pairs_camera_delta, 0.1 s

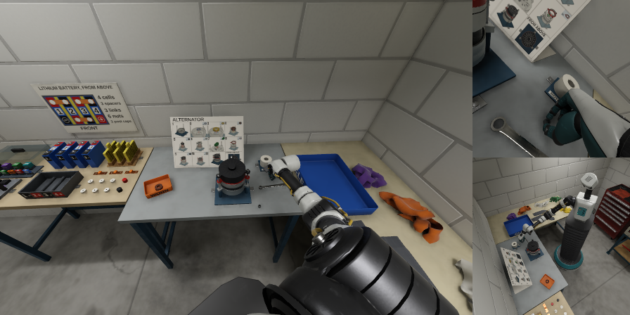R 198 109 957, 0 75 66, -27 -64 72, 1, tips 15 34 124, 16 57 125, 7 43 70, -9 40 62, -21 40 56. Base. Head -37 41. Camera 733, 0 -75 -66

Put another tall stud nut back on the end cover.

position x=+0 y=+0 z=+0 rotation rx=+0.0 ry=+0.1 rz=+0.1 grip=-1 thumb thumb_x=+2 thumb_y=+10 thumb_z=-3 index index_x=+2 index_y=-11 index_z=-4 middle middle_x=+0 middle_y=+0 middle_z=-3 ring ring_x=+0 ring_y=+0 ring_z=-3 little little_x=+0 little_y=+0 little_z=-2 | base forward=+0 left=+0 turn_left=+0.0
